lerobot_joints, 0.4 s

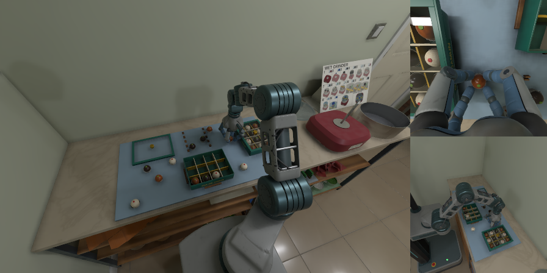R joints 57 -52 32 95 0 53 -51, 571 -172 41, 0 0 -100, 69 72 0, 34, tips 0 -26 157, 26 0 157, 0 27 158, -26 0 157. Torso joints 513. Base. Camera 17 140 705, 66 -20 -73, -29 -96 0
{"j1.pos": 56.5, "j2.pos": -51.8, "j3.pos": 32.5, "j4.pos": 94.5, "j5.pos": -0.4, "j6.pos": 53.1, "j7.pos": -50.7, "grip.pos": 21, "thumb_x.pos": 0.0, "thumb_y.pos": -26.1, "thumb_z.pos": 157.3, "index_x.pos": 26.2, "index_y.pos": 0.0, "index_z.pos": 157.3, "middle_x.pos": 0.0, "middle_y.pos": 26.8, "middle_z.pos": 157.5, "ring_x.pos": -26.4, "ring_y.pos": 0.0, "ring_z.pos": 157.4, "t1.pos": 512.8, "forward.pos": 0.0, "left.pos": 0.0, "turn_left.pos": 0.0}

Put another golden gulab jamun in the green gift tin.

{"j1.pos": 56.5, "j2.pos": -51.7, "j3.pos": 32.5, "j4.pos": 94.5, "j5.pos": -0.4, "j6.pos": 53.1, "j7.pos": -50.7, "grip.pos": 8, "thumb_x.pos": 0.0, "thumb_y.pos": -20.4, "thumb_z.pos": 156.7, "index_x.pos": 19.1, "index_y.pos": 0.0, "index_z.pos": 155.7, "middle_x.pos": 0.0, "middle_y.pos": 19.4, "middle_z.pos": 156.0, "ring_x.pos": -19.0, "ring_y.pos": 0.0, "ring_z.pos": 155.8, "t1.pos": 512.8, "forward.pos": 0.0, "left.pos": 0.0, "turn_left.pos": 0.0}
